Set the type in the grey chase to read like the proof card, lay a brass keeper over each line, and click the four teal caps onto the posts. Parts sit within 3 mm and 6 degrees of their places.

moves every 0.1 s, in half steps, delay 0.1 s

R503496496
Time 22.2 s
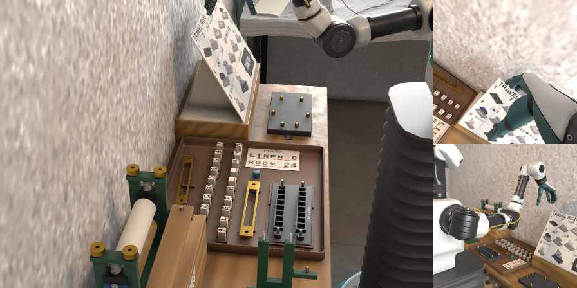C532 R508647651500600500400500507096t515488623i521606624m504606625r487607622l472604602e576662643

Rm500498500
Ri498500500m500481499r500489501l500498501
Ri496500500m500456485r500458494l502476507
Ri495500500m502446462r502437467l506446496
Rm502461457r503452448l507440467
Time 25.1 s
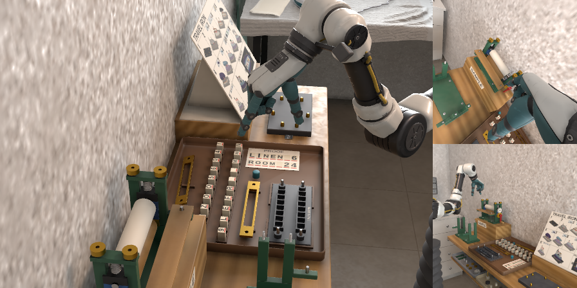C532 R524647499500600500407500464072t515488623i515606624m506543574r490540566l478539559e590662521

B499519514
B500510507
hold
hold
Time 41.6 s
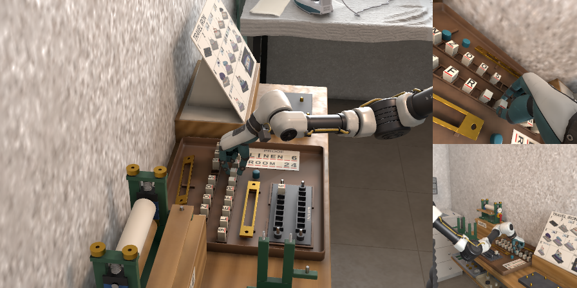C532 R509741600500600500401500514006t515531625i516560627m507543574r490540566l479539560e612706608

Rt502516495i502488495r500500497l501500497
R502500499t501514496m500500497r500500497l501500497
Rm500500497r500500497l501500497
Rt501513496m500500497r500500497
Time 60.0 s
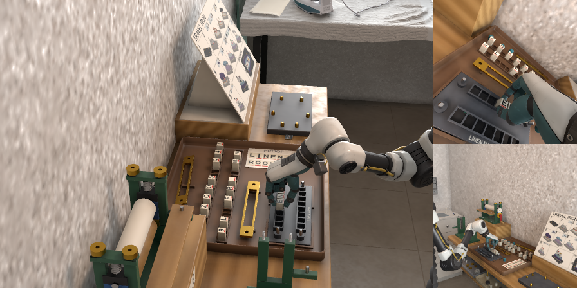C532 R537740563500600500401500514006t515532624i516561625m507545563r490542556l478542551e630726585

R499478498t500495500i500505500
R495468496
R483468493503500501500t500497500i500503500m500499504r500500503l500499503
R468474490504500500500i500502500m499499506r500499503
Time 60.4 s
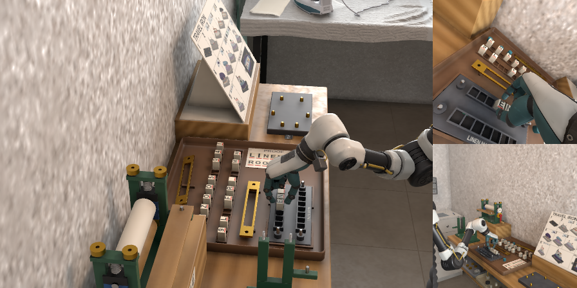C532 R536736563500600500401500514014t515527624i515566625m507545563r490542556l478542551e626725584

R446482483508500498500t500499500m499500506r500498507l501498505
R427488477512500498500m500500503r500500504l501499503
R410492470515500499500m500500502r500500504l500500503
R399496467520500499500m500500502l500500502
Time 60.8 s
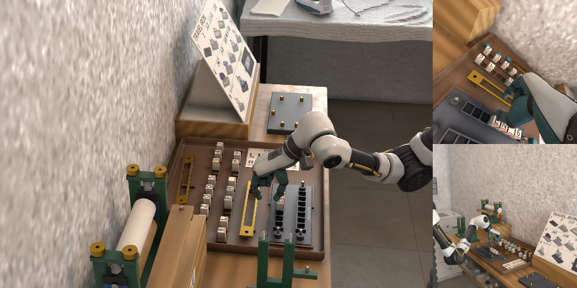C532 R527733561501600505401500514015t515526624i516568625m506544569r490541562l478540556e618723575

R395496467521500498500t500499500m500500502r500500502
R395496467521500498500m500500502r500500502l501500501
R398496470518500500500m500500502l501500501
R409498473515500499500m500500502
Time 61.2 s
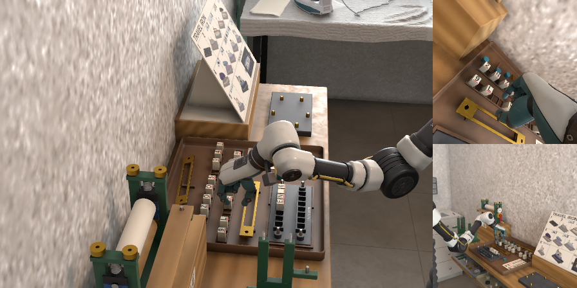C532 R506733555503598518401501514016t515526624i516568625m506544571r490541564l478540558e602713558

R423502477512500501500m500500502r500499501l500499501
R442506483508500503500
R465512489505500502500
R483514493
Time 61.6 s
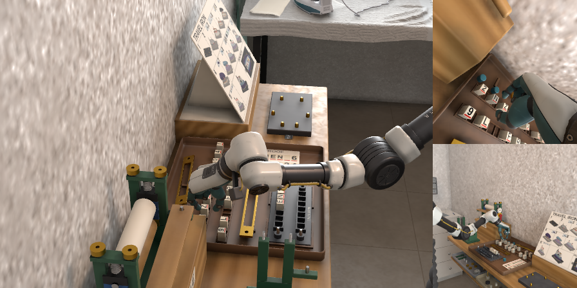C532 R490734551505596526401501514016t515525624i516568625m506544574r490540566l478539559e590699549

R495510496l501500500
hold
hold
R503496501
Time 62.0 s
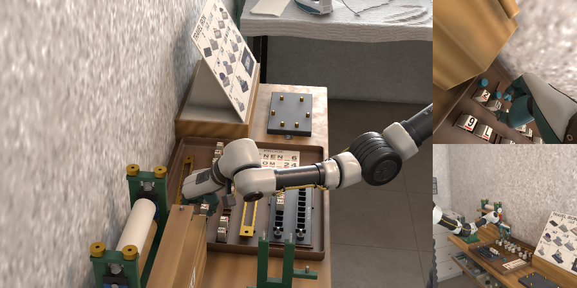C532 R488736550504596527401501514016t515525624i516568625m506544574r490540566l479539559e588696547

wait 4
R503496501
hold
hold
hold
R505508497t500504500i499496500
R506520495
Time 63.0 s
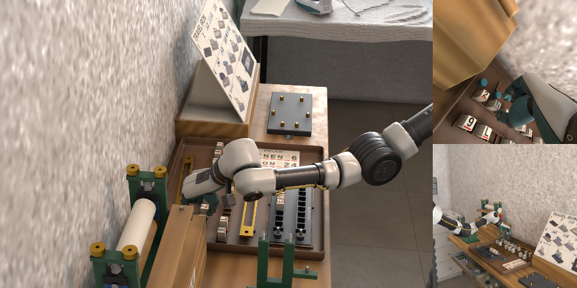C532 R487737550504596527401500514014t515526624i515567625m506544574r490540566l479539559e588696547

R506526495t500504500i500496500
R504518498t500503500i501495500
R504510500t500503500i501495500
Rt500503500i500495500
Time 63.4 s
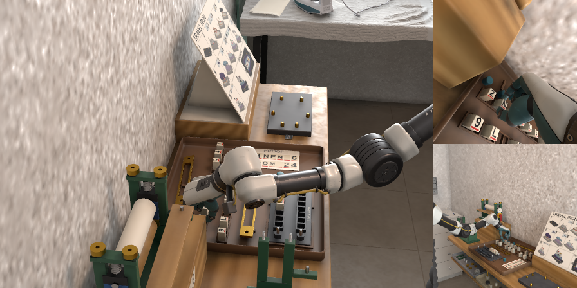C532 R488742550504596527401501514007t515531624i516562626m506544574r490540566l479539559e589697547

Rt500499500i500499500
Rt501504499i501494498m500500499r500500499
Rt501509497i502490496m500500497r500500497l500500498
Rt501512497i502488496l501500497
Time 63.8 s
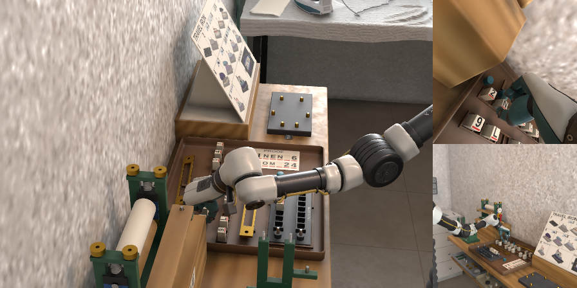C532 R488742550504596527401500514006t515531624i516560625m506544573r490540565l479539559e589697547

R502496499m500500497r500500497
Rt501512497m500500497r500500497l501501497
Rm500500497r500500497
R504486498m500500497r500500497l500500498
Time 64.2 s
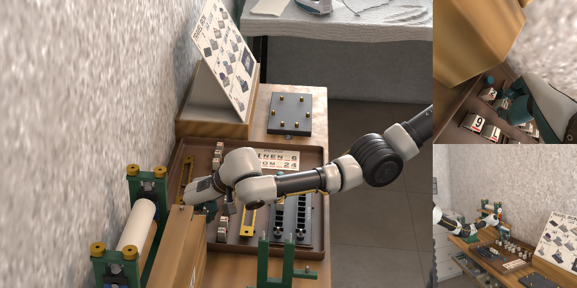C532 R488742550504596527401501514005t515532624i516560625m507544569r490540561l479540555e589697547

R504468500m500500497r500501497l500500498
R509450500
R520444503m500500497r500501498l500501498
R533446503
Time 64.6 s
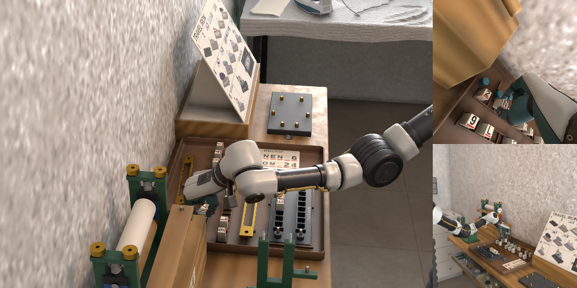C532 R489734550504596527401500514005t515532624i516560625m507544565r490541558l479540553e590698548

R546456505
R558468508m500501498r500501499l500501499
R571482510
R586490514
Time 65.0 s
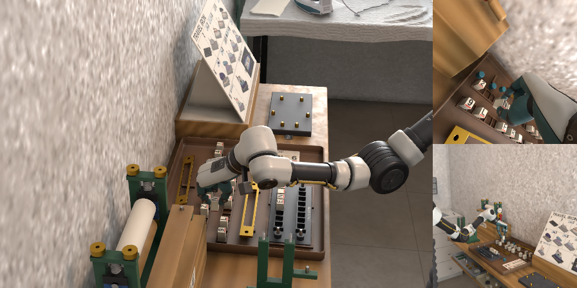C532 R500728552504596527401500514006t515532624i516560625m507545563r490542557l478541551e596707550

R602494514r499501499
R612496516
R612498516
R605500515
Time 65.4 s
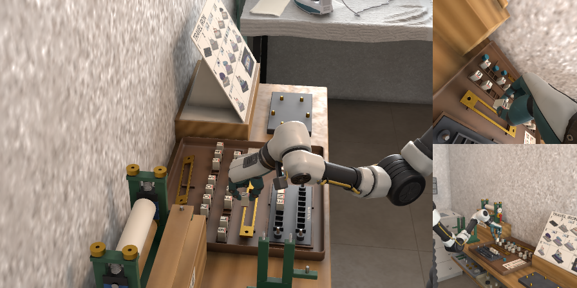C532 R517728554503596527401500513006t515532624i516560625m507545563r490542556l478542551e606716554

R591504514
R571510510
R548518506
R527524504
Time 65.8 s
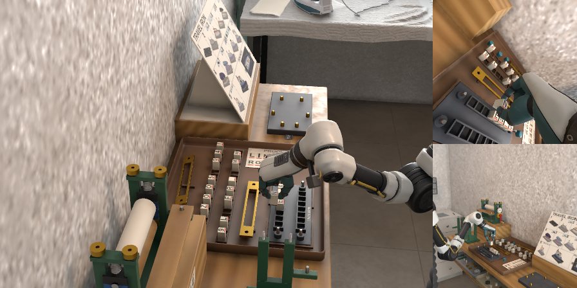C532 R534730557504596527401500513006t515532624i516560625m507545563r489543556l478542551e620724557

R512530501
R504526498499502498500
hold
R502502499500500500500
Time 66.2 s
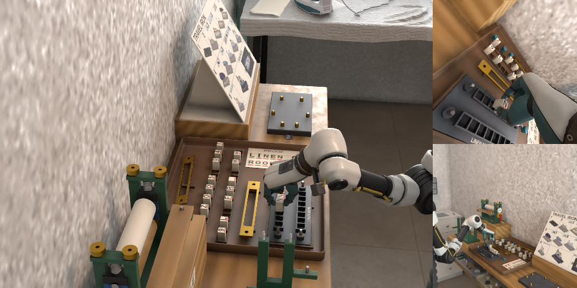C532 R536735557505596526401501514006t515532624i516560625m507545563r489543556l478542551e625726558

R502496499
hold
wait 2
R504498498
R504502498500502500500
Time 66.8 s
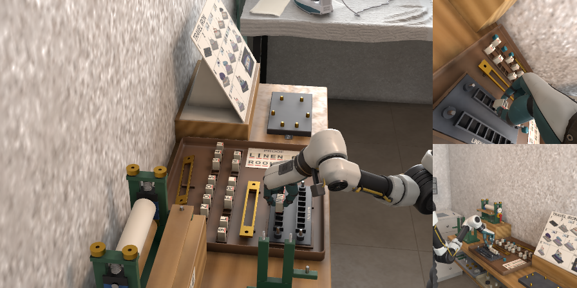C532 R536735557505596527401501514006t515532624i516560625m507545563r489543556l478542551e625726558

R505504497
R503506496
R503506496
R502508499
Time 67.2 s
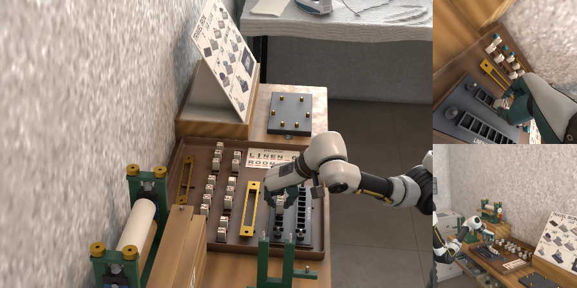C532 R536737557505596527401501515006t515532624i516560625m507545563r489543556l478542551e626727558

R502508499
R502508499
R502506499
R502506499
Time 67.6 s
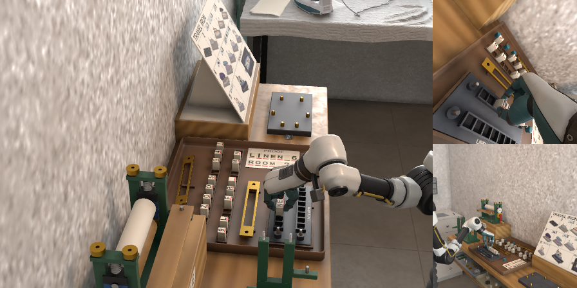C532 R536739557505596527401501515006t515532624i516560625m507545563r489543556l478542551e627727558

R502504499
R502502499
Rt502512496
R502500499
hold
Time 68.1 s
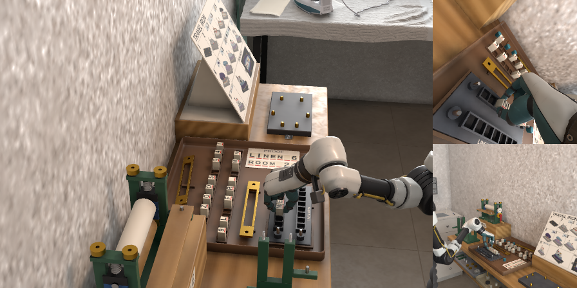C532 R536740557505596527401501515007t515531624i516561625m507545563r489543556l478542551e627727559

Rt502509498i501492498
Rt500503499i500497499
R502498499t500499500i500501500
R502494499t500497500i500503500
R502490499t500495500i500505500
R501478502t500494500i499507500m500499505r500500503l501498502
R498466505t500497500i499505500m500499506r500499504l501498505
R492464520m500500506r500498507l500499504
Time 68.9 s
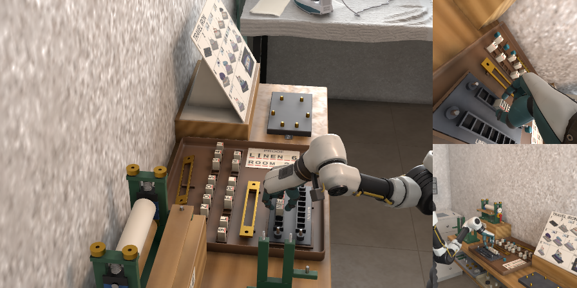C532 R536737558505596527401501515016t515525624i515568625m507544567r490542559l479540553e625727559

R484470538498500501500m500500504l500499503
R471482565m499501503r500501503l500500502
R460488584496500502500m499500502r500500502
R453494601496500500500m500500502r500500502l501500502
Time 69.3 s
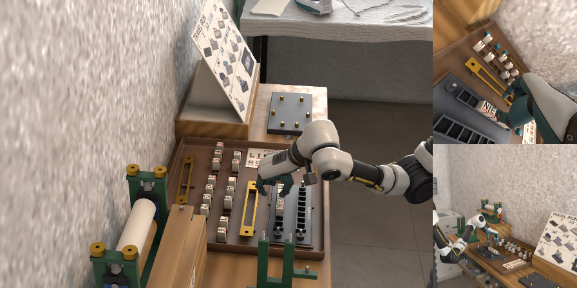C532 R532733567505597526401501515016t515525624i515568625m506544571r490541564l478539557e621725567

R450494607494500501500m500500502
R451494609m500500502l501500502
R449496610495500503500
R450496607495500503500m500500501r500499501
